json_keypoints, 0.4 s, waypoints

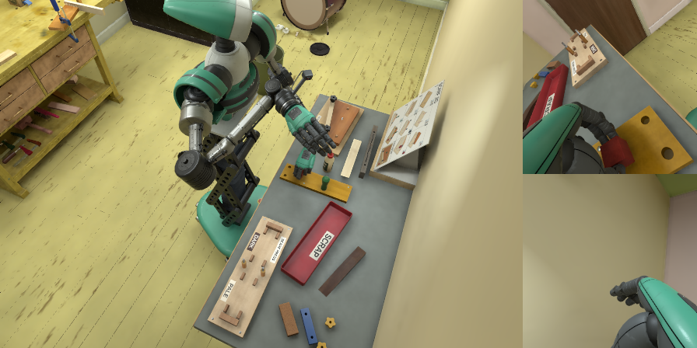R 479 -297 610, 81 -14 -57, 32 -71 63, 96, tips 15 -12 123, 21 106 124, 4 106 125, -13 107 122, -28 104 102. L 341 -11 42, 0 0 -100, 1 100 0, 27, tips 15 -24 124, 24 -66 125, 6 -67 125, -10 -40 61, -21 -39 55. Base. Camera 593 -984 1375, -25 54 -81, 91 42 0
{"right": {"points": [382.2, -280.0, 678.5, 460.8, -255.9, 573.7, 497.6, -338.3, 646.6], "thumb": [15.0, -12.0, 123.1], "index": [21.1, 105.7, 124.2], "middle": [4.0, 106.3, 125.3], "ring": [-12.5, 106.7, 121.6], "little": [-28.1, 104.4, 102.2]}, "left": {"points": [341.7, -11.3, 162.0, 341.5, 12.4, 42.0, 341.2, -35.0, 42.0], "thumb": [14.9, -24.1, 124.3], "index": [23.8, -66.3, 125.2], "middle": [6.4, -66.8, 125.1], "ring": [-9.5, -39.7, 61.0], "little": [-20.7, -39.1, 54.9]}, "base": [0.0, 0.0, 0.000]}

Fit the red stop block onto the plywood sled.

{"right": {"points": [382.3, -280.0, 678.5, 460.9, -256.0, 573.7, 497.7, -338.4, 646.5], "thumb": [14.9, -12.0, 123.1], "ring": [-12.6, 106.7, 121.6]}, "left": {"points": [328.1, 15.0, 200.2, 340.1, 27.3, 80.3, 339.1, -5.4, 81.3], "thumb": [16.9, -38.1, 121.3], "index": [22.8, -60.5, 124.2], "middle": [6.1, -60.9, 123.2], "ring": [-9.5, -40.7, 57.1], "little": [-20.9, -40.1, 52.2]}, "base": [0.0, 0.1, 0.000]}
